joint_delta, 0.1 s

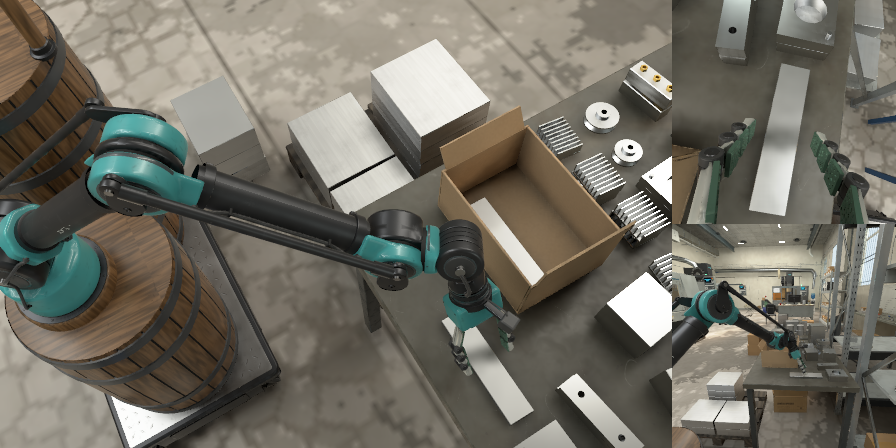R joints -56 50 124 -23 75 59, 760 601 57, 45 1 -89, 0 -100 0, 74. Camera 931 319 1156, -43 14 -89, 48 87 -9

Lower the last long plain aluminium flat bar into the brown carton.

R504513507501499497500
